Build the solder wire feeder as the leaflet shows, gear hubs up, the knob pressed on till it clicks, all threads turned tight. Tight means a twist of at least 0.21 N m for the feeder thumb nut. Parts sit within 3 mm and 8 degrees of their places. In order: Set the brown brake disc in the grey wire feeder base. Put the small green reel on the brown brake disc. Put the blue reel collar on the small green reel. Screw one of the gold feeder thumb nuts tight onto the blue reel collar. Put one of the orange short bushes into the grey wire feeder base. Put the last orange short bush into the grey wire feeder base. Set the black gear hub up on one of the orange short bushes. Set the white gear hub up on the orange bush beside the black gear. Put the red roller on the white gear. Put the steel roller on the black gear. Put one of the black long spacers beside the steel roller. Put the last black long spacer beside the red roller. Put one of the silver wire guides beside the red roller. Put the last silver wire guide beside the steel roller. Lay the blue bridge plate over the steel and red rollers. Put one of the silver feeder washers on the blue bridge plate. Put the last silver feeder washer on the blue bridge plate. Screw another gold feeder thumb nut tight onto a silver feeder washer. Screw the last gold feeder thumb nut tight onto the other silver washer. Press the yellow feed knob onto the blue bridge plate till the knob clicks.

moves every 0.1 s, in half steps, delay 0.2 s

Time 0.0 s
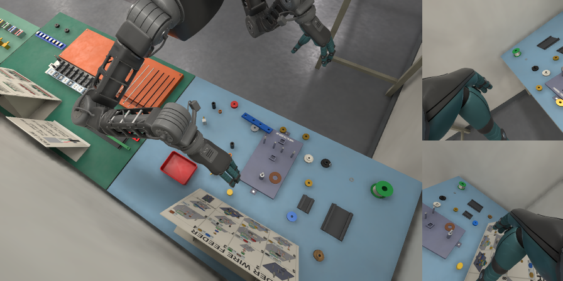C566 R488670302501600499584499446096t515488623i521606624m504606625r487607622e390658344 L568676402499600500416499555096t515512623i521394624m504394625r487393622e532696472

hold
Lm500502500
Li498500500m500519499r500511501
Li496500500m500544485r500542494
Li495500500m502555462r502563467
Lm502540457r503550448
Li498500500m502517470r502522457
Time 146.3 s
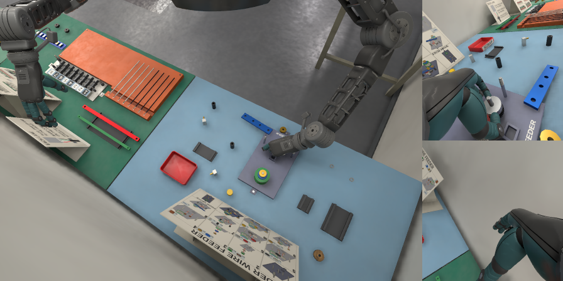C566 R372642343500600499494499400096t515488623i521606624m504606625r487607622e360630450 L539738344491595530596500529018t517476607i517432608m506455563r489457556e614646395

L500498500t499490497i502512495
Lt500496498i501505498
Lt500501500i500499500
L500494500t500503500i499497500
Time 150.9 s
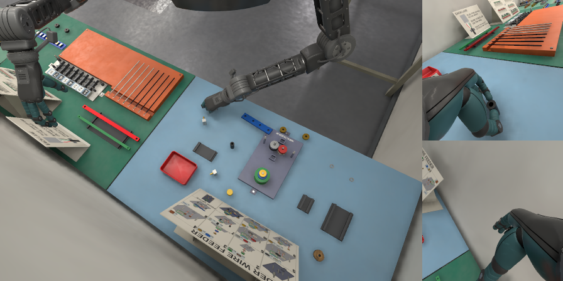C566 R372642343500600499494499400096t515488623i521606624m504606625r487607622e360630450 L477740399491595530596500530009t518470607i518436608m506457574r490460566e589669409

Lt499498500i500505500
Lt500499499i500501499
Lt500497498i501503498m500500499
Lt501494496i501506496m500500497r500500497
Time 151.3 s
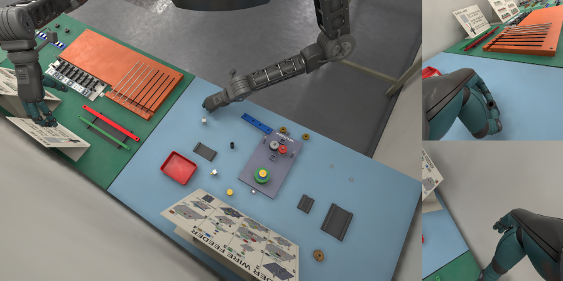C566 R372642343500600499494499400096t515488623i521606624m504606625r487607622e360630450 L477740399491595530596500530006t517469607i518440608m506457574r490460566e589669409

Lt501492496i502509496
L502496498m500500497r500500497
L510480490t500492496i501510495m500500497r500500497
L525464477i501510495m500500497
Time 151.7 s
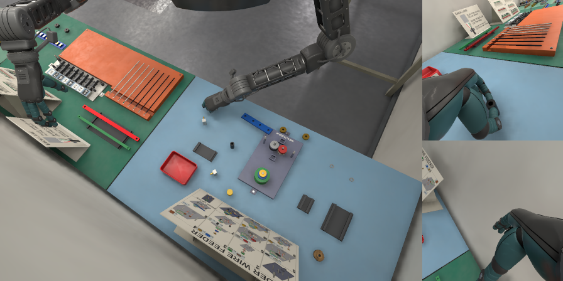C566 R372642343500600499494499400096t515488623i521606624m504606625r487607622e360630450 L477740399491595530596500529004t518468606i519441608m506457571r490460563e590669409

L548454454m500500497r500500497
L569454435
L582458426m500500497r500499497
L584464424
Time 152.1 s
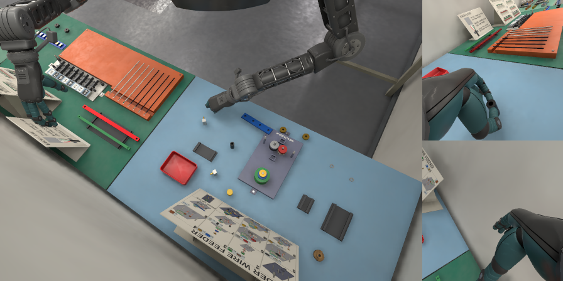C566 R372642343500600499494499400096t515488623i521606624m504606625r487607622e360630450 L486732391491595529596500530004t518468606i519440608m506457568r490460559e598663405

L584468422m500500497r500499498
L584468422
L586468422
L586468424m500499499r500499499
